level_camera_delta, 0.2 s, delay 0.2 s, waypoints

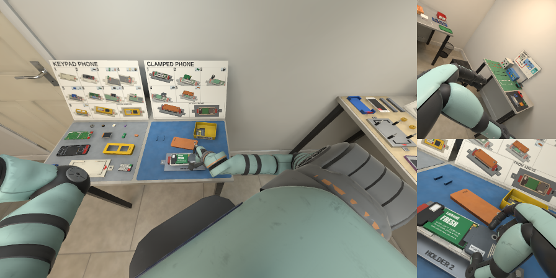R -57 574 291, -46 89 -1, -5 -1 100, 28, tips 15 13 91, 14 69 92, 5 38 53. L -597 94 -32, -94 17 30, 26 -21 94, 81, tips 13 10 103, 18 -89 104, 3 -89 105. Base. Head -31 53. Camera 1460, 2 82 57, 100 -2 0

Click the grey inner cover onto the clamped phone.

R500513499500500499486t499514496i502483494m500500500 L499501501500500500500
